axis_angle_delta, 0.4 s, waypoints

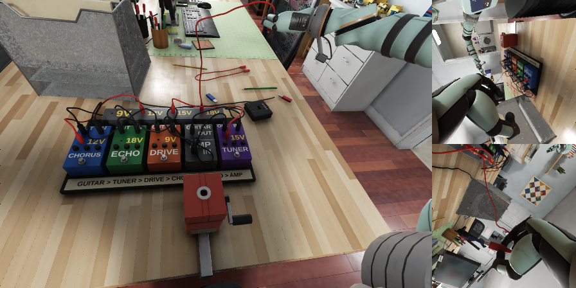R 662 -421 302, 97 -8 -23, 10 99 8, 2, tips 14 28 91, 15 47 91, 6 38 53. L 498 425 300, 73 -23 -64, 29 96 -1, 20, tips 13 -17 91, 14 -62 92, 5 -37 62. Base. Head -24 38. Camera 191 -35 481, 55 -33 -77, -40 -91 10

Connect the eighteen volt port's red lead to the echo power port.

right position: 0.6 1.0 0.7; rotation: -0.25 -0.97 -0.05 0.2; gripper: 0.0; thumb: 0.0 0.5 -0.2; index: 0.1 -0.5 -0.2; middle: 0.0 0.0 0.0
left position: 0.0 0.0 0.0; gripper: 1.9; thumb: 0.0 0.0 0.0; middle: 0.0 0.0 0.0
base: 0.0 0.0 0.0
